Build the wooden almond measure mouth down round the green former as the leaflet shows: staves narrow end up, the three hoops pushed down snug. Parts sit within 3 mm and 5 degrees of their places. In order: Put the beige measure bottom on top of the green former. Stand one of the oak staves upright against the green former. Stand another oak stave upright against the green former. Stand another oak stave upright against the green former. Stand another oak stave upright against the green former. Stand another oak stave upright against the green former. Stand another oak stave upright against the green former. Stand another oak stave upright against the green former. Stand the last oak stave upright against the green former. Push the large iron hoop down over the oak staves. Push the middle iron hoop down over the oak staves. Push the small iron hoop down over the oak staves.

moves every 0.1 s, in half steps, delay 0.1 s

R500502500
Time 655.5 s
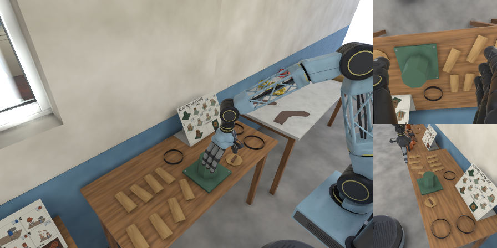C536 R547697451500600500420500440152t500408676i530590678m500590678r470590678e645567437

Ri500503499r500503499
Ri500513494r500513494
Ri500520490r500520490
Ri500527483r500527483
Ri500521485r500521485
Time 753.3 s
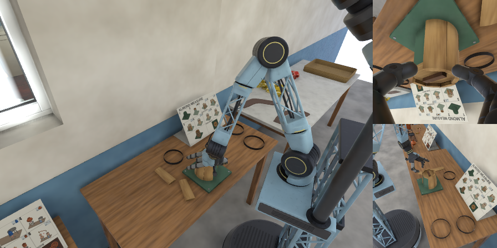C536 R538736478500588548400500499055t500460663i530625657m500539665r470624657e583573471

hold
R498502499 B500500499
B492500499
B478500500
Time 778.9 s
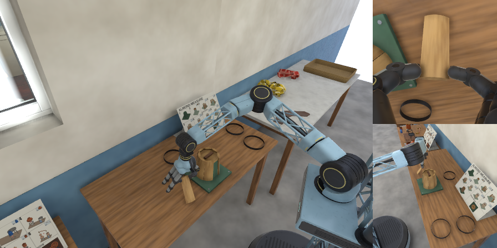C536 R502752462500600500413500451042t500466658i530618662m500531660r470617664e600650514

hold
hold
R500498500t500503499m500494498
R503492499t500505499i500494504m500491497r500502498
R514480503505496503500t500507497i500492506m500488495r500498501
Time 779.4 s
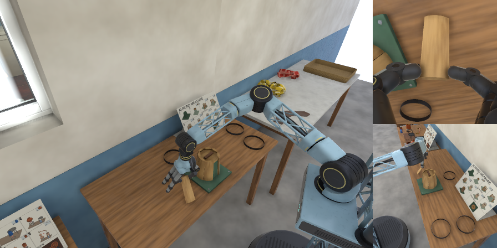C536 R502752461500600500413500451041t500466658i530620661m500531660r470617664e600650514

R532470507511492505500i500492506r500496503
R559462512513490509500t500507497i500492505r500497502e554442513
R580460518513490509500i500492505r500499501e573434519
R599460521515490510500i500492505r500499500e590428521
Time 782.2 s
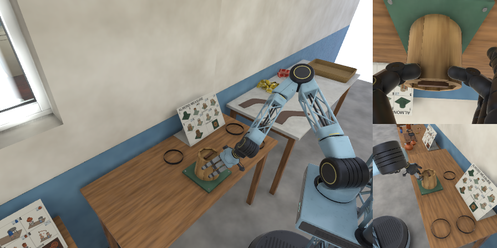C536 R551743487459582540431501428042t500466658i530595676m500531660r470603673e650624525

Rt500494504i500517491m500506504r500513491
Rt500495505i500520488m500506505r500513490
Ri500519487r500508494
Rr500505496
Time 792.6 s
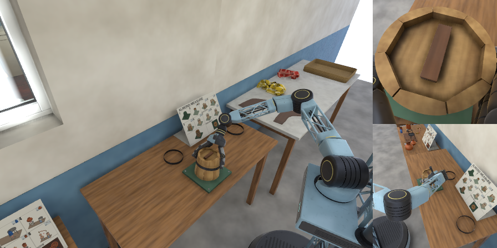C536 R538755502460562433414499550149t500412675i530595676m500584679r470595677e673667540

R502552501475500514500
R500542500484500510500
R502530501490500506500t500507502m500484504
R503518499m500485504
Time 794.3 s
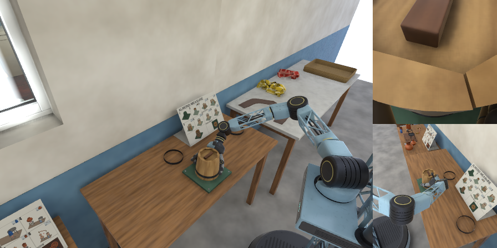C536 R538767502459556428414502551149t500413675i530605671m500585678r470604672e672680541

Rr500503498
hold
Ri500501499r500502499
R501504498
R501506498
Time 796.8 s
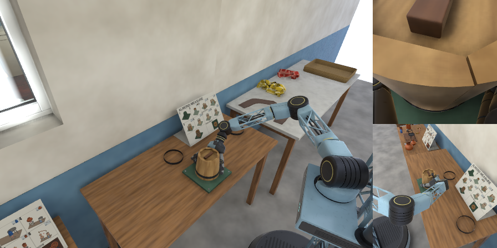C536 R540767504459557428414502551152t500408676i530610668m500590678r470610668e673679541

R540454567504504497500t500499500i500510493m500501500r500511492e542464496
R552454589510512494500i500510493r500511491e555440492
R561464602513520491500i500508494r500508494e562430488
R566478614516522490500i500505496r500505496e561436486
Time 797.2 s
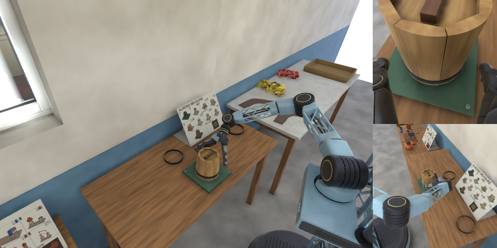C536 R547758517458559432416502554152t500407676i530619662m500591678r470619662e680672540

R568490619514522489500i500504497e552448486
R568498619514520489500
R566502618514522489500r500502498
R566506618514522489500
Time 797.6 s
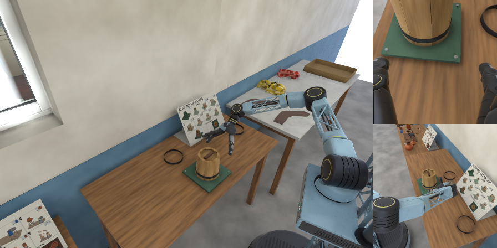C536 R560755541452569445425501566152t500407676i530625657m500591678r470623659e691661538

R565508620513522488500e521470490
R566508618513520487500e515476492
R566508618513522487500e508474493
R566508618513522487500e504474493
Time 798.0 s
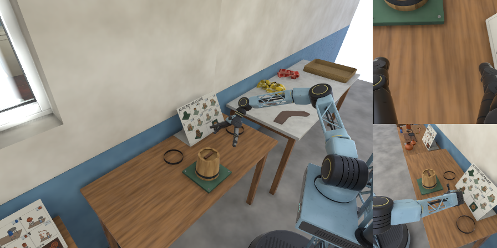C536 R573756565451577459436501577152t500407676i530625657m500591678r470623659e696656536

R565508620512522486500e496480496
R563510619513522484500e489488499
R563510619513522484500e486494502
R562510616513522484500e478496504
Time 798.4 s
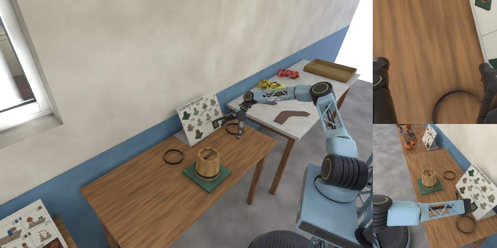C536 R586758590453584472449500586152t500407676i530625657m500591678r470623659e696653535

R561512611511522483500e471494504
R553514600511524483500e468498506
R540514581511524483500e470496505
R530516560509524482500
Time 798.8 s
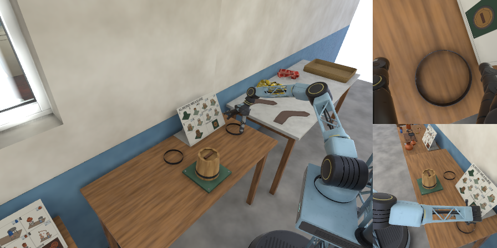C536 R598760612459590484462499593152t500407676i530625657m500591678r470623659e691654536

R515512537507518486500
R505508516
hold
hold
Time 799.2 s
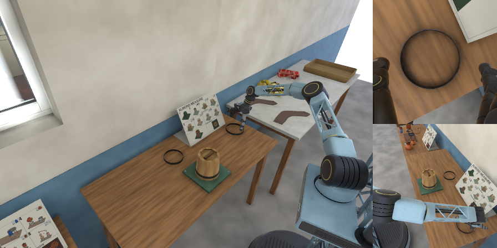C536 R603762621466594493474498597152t500407676i530625657m500591678r470623659e686653537

hold
hold
hold
R498502499
hold
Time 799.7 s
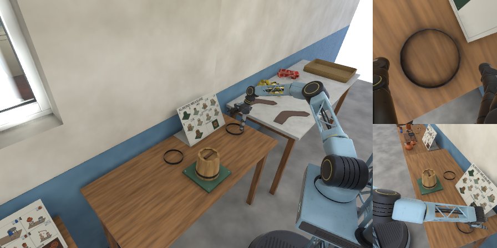C536 R603762621466594493474497596152t500407676i530625657m500591678r470623659e686653537

R498502499
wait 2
R499528493
R499554488
R499566488
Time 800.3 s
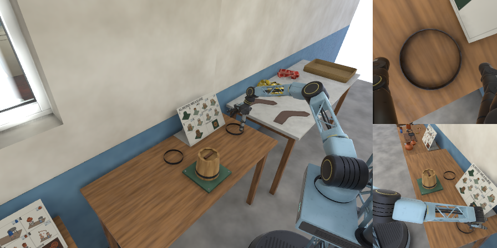C536 R602765620466594493474497596152t500407676i530625657m500591678r470623659e686653537

R499554497
R501542498
R500532500t500502500m500498500r500502498
R500522500t500505500m500495500
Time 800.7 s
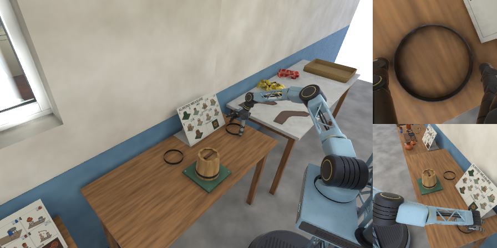C536 R602775619466594493474498596152t500408676i530625657m500591678r470623659e685659538

R500514500t500508500m500492500
Rt500511500m500490499
R500508500503500499500t500514501m500490499
Rt500507503m500498501r500502498
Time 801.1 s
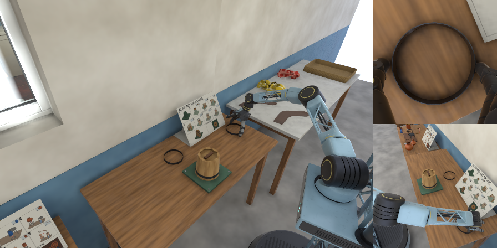C536 R602776619466594492474499597147t500410674i530625657m500581678r470622659e684661539

Rt500506504i500498502m500495503r500500499
Rt500509504i500494506m500490504r500496503
Rt500510504i500491507m500489503r500493505
Rt500511503i500492506m500489502r500494505
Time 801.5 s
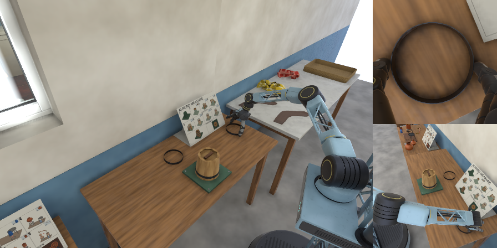C536 R602776620467594492474499597143t500412676i530620661m500579679r470616664e684661539

Ri500492506r500496503
Ri500492505r500498501
R500506500i500492505
R500498500i500492505m500489502r500498501
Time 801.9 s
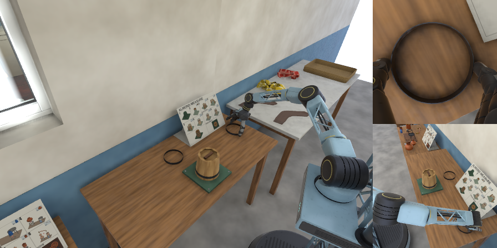C536 R602776619467594492474499596142t500413676i530610668m500578679r470609670e684661539

R496484494i500492505r500495503
R490466484502494501500t500511503i500492505r500494503e513468491
R480450463502490501500t500510502i500493504m500488502r500495503e515452487
R468442444502488501500t500509502r500496502e513436484
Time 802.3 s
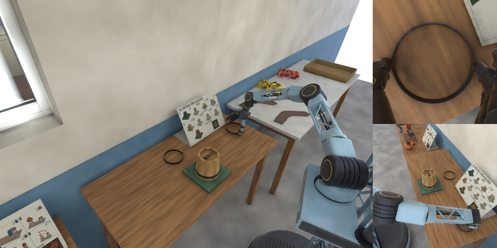C536 R601772617467594492472498596141t500415676i530601674m500579679r470603672e685658538

R456442422500488500500t500508502m500486502r500495502e506424479
R448440407500488500500e503420477
R446444399498488499500i500499500m500486503r500496502e499422475
R442444397498488499500r500496502
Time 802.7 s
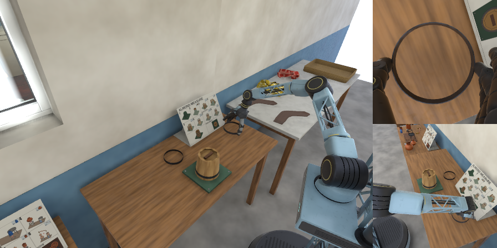C536 R592760601467594491464497593141t500415676i530598676m500579678r470598675e687644534

R443446395497488501500
R441446394497488501500i500498501
R443446395497488501500e486436470
R440446396498486499500e483442471
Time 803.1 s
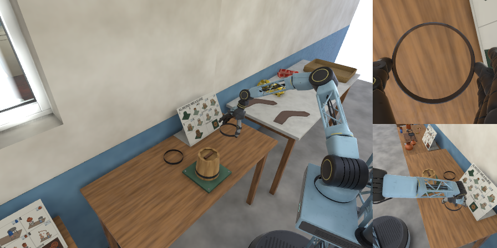C536 R581749580468594488457497590141t500415676i530596676m500579679r470595676e684629528

R441450394498486499500e481444470
R441450394500488500500e477444470
R440454392499488502500
R440458392497488501500
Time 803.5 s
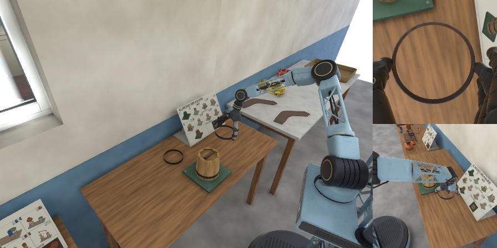C536 R570738559470594486449496586141t500415676i530595677m500580679r470595677e680617522

R438464391497488501500
R437468390498488499500e462462472
R437474388498488499500
R437480388498488499500
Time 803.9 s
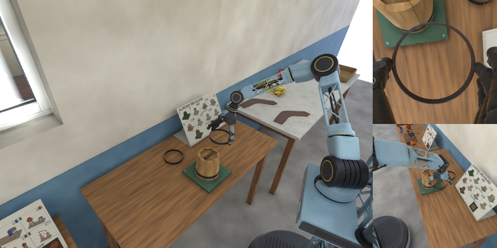C536 R558731537471594483442497582141t500415676i530595677m500580679r470595677e673607516

R437488390499488502500
R437496393499488502500e450484484
R444504402498488499500e451494491
R450510417498488499500
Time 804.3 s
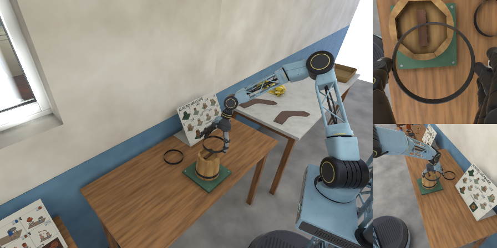C536 R546729515472594481436497577141t500415676i530595677m500580679r470595677e662602511

R460516433499488502500
R471520450499488502500
R483518471
R491510487500496500500
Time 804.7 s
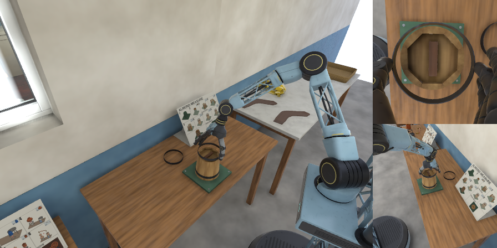C536 R538732502474594478430497571141t500415676i530595677m500580679r470595677e653602511

hold
hold
hold
hold
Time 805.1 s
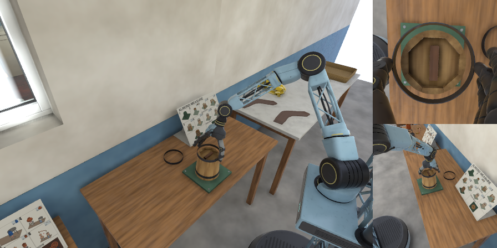C536 R538732501474594478429497571141t500415676i530595677m500580679r470595677e652603511

R500502500
R500510500
R500524500498500499500
R500538500496500500500
R501546503492500503500
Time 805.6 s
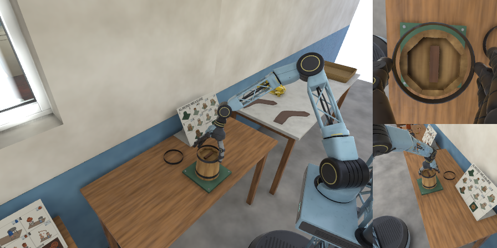C536 R538735501475594477429498571141t500415676i530595677m500580679r470595677e651604512

R504546502486500511500e533560550
R505544503479500521500e561582566
R508540506473500527500e577594570
R506538505471500530500e578600564
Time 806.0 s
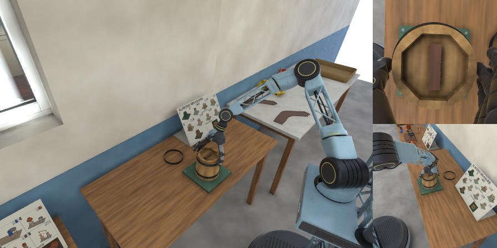C536 R538744501467588467429500571141t500415676i530595677m500580679r470595677e655615521

R504536504470502532500e579608557
R505534503471502530500e575614551
R503528504473500527500e572612543
R502522501478500522500
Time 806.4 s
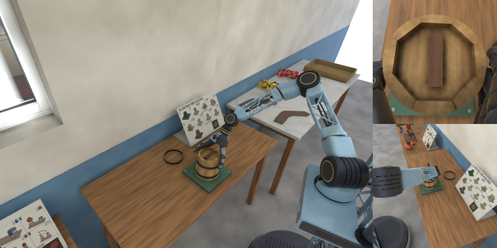C536 R539750502450572451430499571141t500415676i530595677m500580679r470595677e670636532

R502516501484500514500
R502506501492502507500
hold
hold
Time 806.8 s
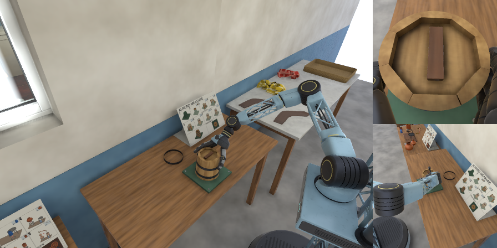C536 R539752502444563445430500571141t500415676i530595677m500580679r470595677e678652537

Rt500507502m500485503
Rt500506502m500487503
R497504496508500493500t500505501m500489502
R497506496516500486500t500504501i500501499m500491502r500501499
R496508496513500487500t500503501i500503498m500492502r500503498
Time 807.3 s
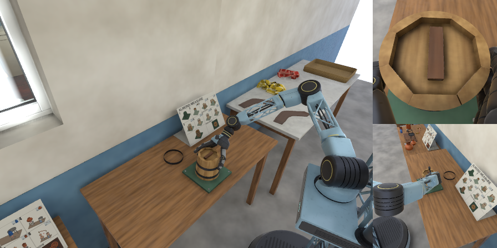C536 R539752502445564446430500571141t500415676i530595677m500580679r470595677e677650537

R499512497i500505497m500493502r500506497
R502514501i500507497r500507497
R500512500t500503501i500507497m500493501r500507497
R501508498i500506497m500494501r500506497
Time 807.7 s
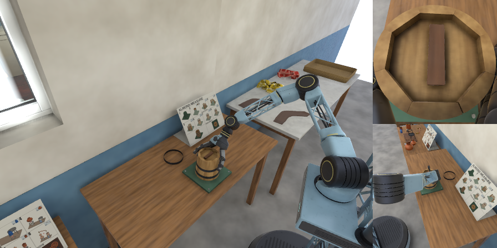C536 R538754502449570450430500571142t500415676i530599674m500580679r470600674e671643535

Ri500504497r500505497
Rt500502501i500504497
R500504500r500503498
hold
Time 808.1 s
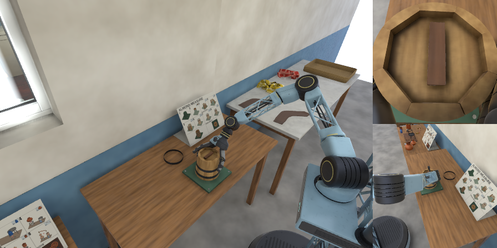C536 R538755502449570450430499571142t500415676i530606670m500581678r470606670e671643535

Ri500502499r500502499
Ri500502499m500494502r500502499
Rt500501500i500501500m500497501r500501500
Rt500500499i500499501m500499500r500498501
Rt500499500i500498501m500501500r500498501
hold
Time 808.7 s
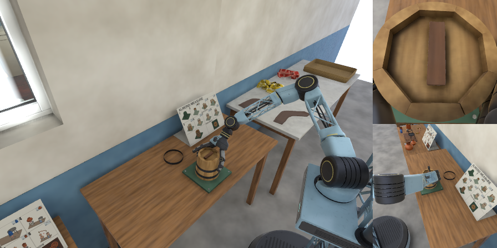C536 R538755502449570450430500571144t500414676i530609669m500581678r470608670e671643535

Rt500499500m500501500
Rt500499500m500501500
Rt500496500i500501499m500505500r500501499
Rt500495500i500509494m500508500r500509494
Ri500512492r500513491
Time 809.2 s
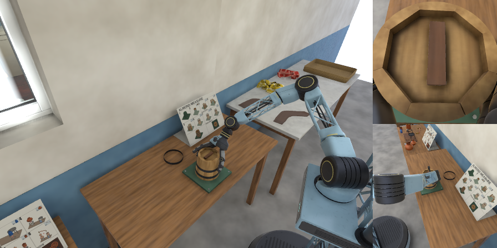C536 R538755502449570450430500571152t500411676i530608669m500586678r470608669e671643535

Ri500511492r500512491
Rt500499500i500509493r500508493
Rt500500501i500506495
Rt500500501r500503497
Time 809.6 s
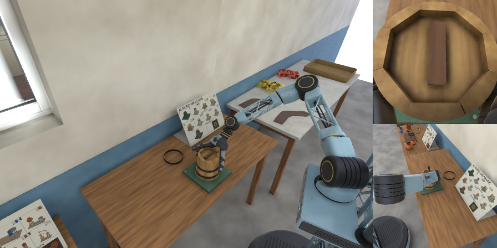C536 R539755502449570450430499571152t500407675i530621659m500591678r470622659e671643535

Ri500502498r500502498
R500500500
R501498503t500502501
R505492507
R513484513t500502501
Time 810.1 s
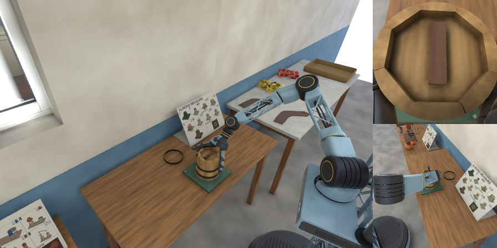C536 R539754502449570450430499571152t500406676i530624657m500591678r470624657e672643535

R524470523t500501500m500496500
R535454533t500503501i500499502m500495502r500499502
R536444554504494496500t500504501i500496504m500495502r500496504
R529444580513486488500t500502500i500501500m500499500r500501500e502448479
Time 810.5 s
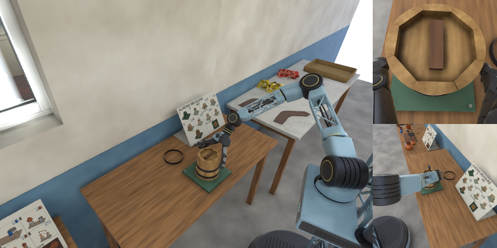C536 R543748506449570451430499571152t500408676i530624657m500587679r470624657e677639533

R502454604520480483500i500501500m500499500r500501500
R471470615521482481500t500500501i500498502m500498500r500498502
R438486610520488483500t500500499i500501499m500501499r500501499
R409502593519494485500t500502500i500499500m500498500r500499500e376502494
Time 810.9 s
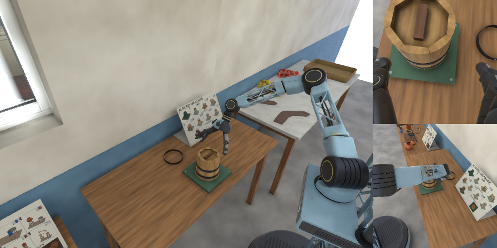C536 R545739525460580454423498564152t500410677i530623658m500585679r470623658e672631530

R386512566520500487500t500502500i500497502m500498501r500497502e364510490
R372522541518502487500t500499499i500502498m500502499r500502498e358520485
R367530520516504490500t500499499i500503497r500503497e359526478
R365538506515506492500i500507494r500507494e364532472
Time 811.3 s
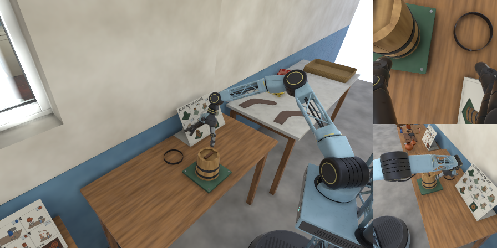C536 R525740540469587462422499562149t500412677i530618663m500584679r470618663e646634529

R367546494514508494500i500503497r500503497
R371550485512508495500i500504497r500505496
R382556481512510495500i500505496r500505496
R397558482509510496500i500505496r500505496
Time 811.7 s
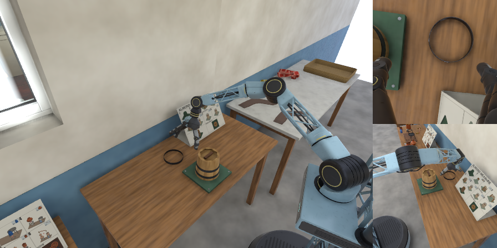C536 R499748540473591470424499565152t500411676i530619662m500587678r470619662e619643523

R421558483508510497500i500504496r500503497
R445556488508508497500
R469542491507508499500i500502498r500502498
R485524495i500503497
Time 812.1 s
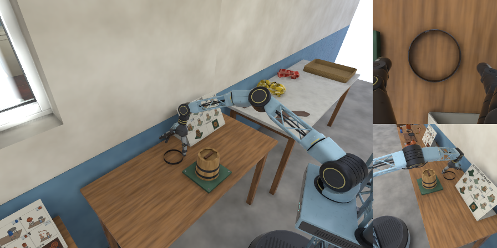C536 R483759537475594476428499569152t500411676i530622660m500587678r470622659e602653516

hold
Ri500505496
hold
R500508500i500503497
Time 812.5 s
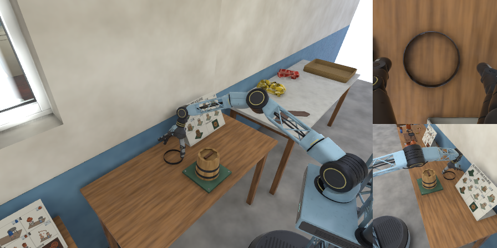C536 R481762536474594478429497571152t500411676i530622660m500587678r470623659e600654515

R501530498e502516505
R501554494e498532508
R501562494e496536507
R501554498e494530504
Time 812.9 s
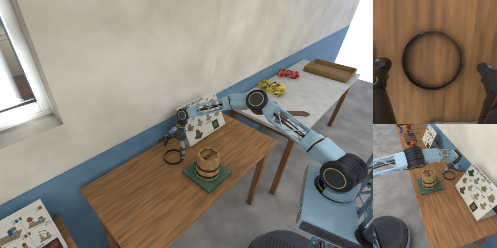C536 R481767536474594478429497571152t500411676i530625657m500587678r470623659e600657516

R500540500e493520501
R500534500t500501500m500498500r500502498
R499524497t500505500m500495500
R501514498t500508500m500492500
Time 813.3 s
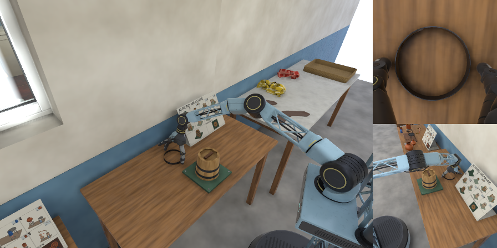C536 R481776536474594478429497571151t500411676i530625657m500586678r470623659e599663516

Rt500512500m500490500
Rt500513501m500490500
Rt500514502m500496500
Rt500513502m500502500
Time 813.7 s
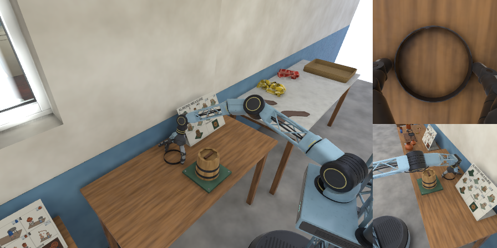C536 R481776535475594477430499571137t500415674i530625657m500575678r470622659e598664516

Rt500502502i500499501m500496501r500502498
Rt500504503i500493506m500489502r500499501
Rt500507504m500485502r500495504
Ri500492506m500488502r500492506
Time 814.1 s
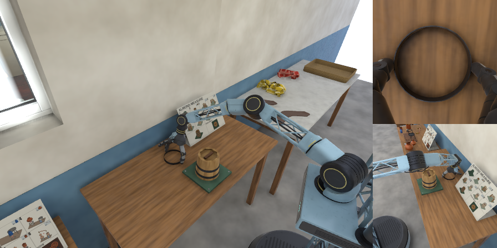C536 R481776536475594477430499571134t500417675i530623658m500574678r470621660e598664516

R501510498t500510502i500492506m500488501r500491507
R501506498i500492506r500492506
R501500498i500492505r500492505
R501484498i500492505r500496502
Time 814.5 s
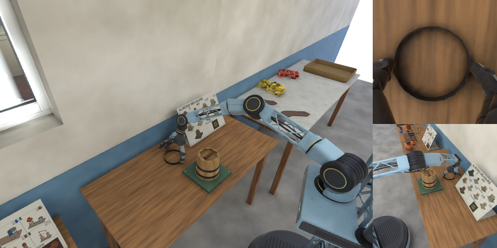C536 R481776536475594477430499571132t500417676i530613666m500572679r470612667e598664516

R504460497i500492505r500497502
R509432491t500510502i500492505m500487501r500494503
R520412483i500492505
R530398475
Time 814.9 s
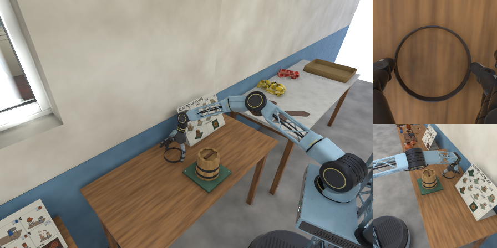C536 R482769535474594478430497571131t500418676i530603672m500573678r470606671e600657516

R539388466t500508502m500486502r500496502e551396496
R547386459i500499500r500495502e561396495
R556390454
R568400449
